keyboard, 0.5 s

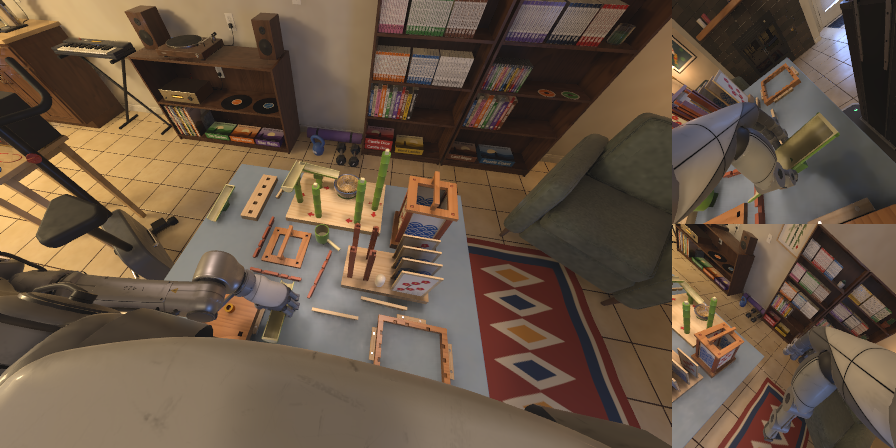R 516 182 247, 0 100 0, 3 0 100, 104, tips 9 -10 133, 25 112 135, 6 113 135, -11 113 131. L -163 678 170, 0 100 0, -99 0 14, 34, tips 14 -23 134, 25 -73 135, 7 -74 135, -11 -76 131. Base. Head 12 55. Camera 772, 0 82 57, 100 0 0

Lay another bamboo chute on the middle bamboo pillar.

L> d18 r49 w79 q17 x15
